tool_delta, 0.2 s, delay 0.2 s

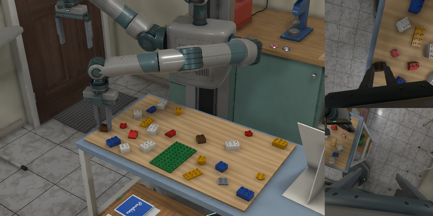R -392 739 1778, 0 100 0, -91 0 41, 128. L -261 982 1490, 0 100 0, 97 0 -25, 30. Base. Camera 1009, -2 52 86, 100 3 0

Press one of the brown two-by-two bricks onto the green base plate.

R500500500500500500500 L487537473500500505488 B500500500
